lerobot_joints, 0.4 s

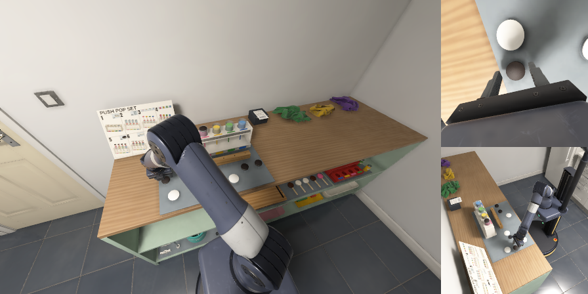R joints -34 55 77 -14 36 44, 544 291 43, 26 1 -96, 1 -100 -1, 60. Torso joints 576. Base. Head -17 46. Camera 19 132 743, 67 -20 -72, -28 -96 0
{"j1.pos": -34.1, "j2.pos": 55.0, "j3.pos": 76.7, "j4.pos": -13.7, "j5.pos": 36.0, "j6.pos": 43.7, "grip.pos": 55, "t1.pos": 576.2, "forward.pos": 0.0, "left.pos": 0.0, "turn_left.pos": 0.0, "pan.pos": -16.6, "tilt.pos": 45.7}

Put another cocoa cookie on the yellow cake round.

{"j1.pos": -34.2, "j2.pos": 56.8, "j3.pos": 76.6, "j4.pos": -14.4, "j5.pos": 34.3, "j6.pos": 44.5, "grip.pos": 55, "t1.pos": 576.3, "forward.pos": 0.0, "left.pos": -0.1, "turn_left.pos": 0.0, "pan.pos": -16.5, "tilt.pos": 45.6}
